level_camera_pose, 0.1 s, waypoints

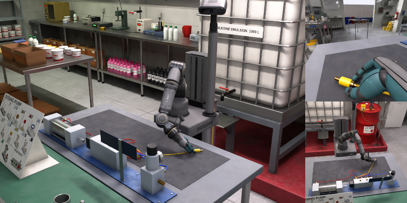R 189 803 1479, 70 71 11, 12 4 -99, 9, tips 13 24 104, 13 54 105, 5 37 62. Base. Camera 1696, -1 34 94, 100 2 0
R547701620570571511512504401009t500500500i500500500m500500500 B500500500

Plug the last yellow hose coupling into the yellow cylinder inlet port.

R547701620570571511512504401004t500504500i500497501m500500499 B500499500
